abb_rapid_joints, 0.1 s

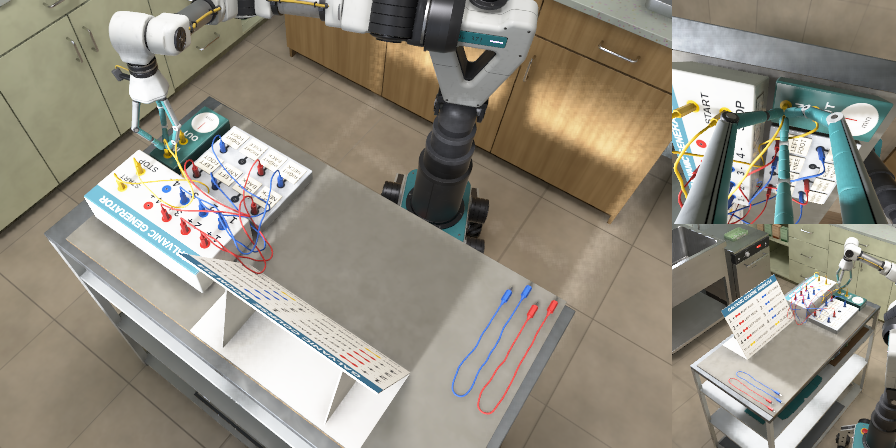R joints 131 103 -104 103 89 -104 -137, 381 -677 98, 13 3 -99, -73 68 -7, 2, tips 0 -7 200, 7 4 199, -6 4 200. Torso joints 274. Base. Camera 1186 -84 1157, -54 -12 -84, -23 97 1
MoveAbsJ [130.7,102.7,-103.9,102.5,88.8,-103.7,-136.5], vmax, fine, tool0;
g_MoveTo 2.0;
Set_thumb [0.0,-7.3,199.5];
Set_index [6.8,3.7,198.9];
Set_middle [-6.1,3.9,199.8];
Set_torso [274.1];
Set_base [0.0,0.0,0.0];

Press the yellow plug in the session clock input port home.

MoveAbsJ [129.4,103.3,-105.6,102.3,88.4,-101.0,-137.2], vmax, fine, tool0;
g_MoveTo 0.0;
Set_thumb [0.0,0.7,197.2];
Set_index [-2.5,-1.5,195.9];
Set_middle [3.9,-1.9,196.2];
Set_base [0.1,0.0,0.0];
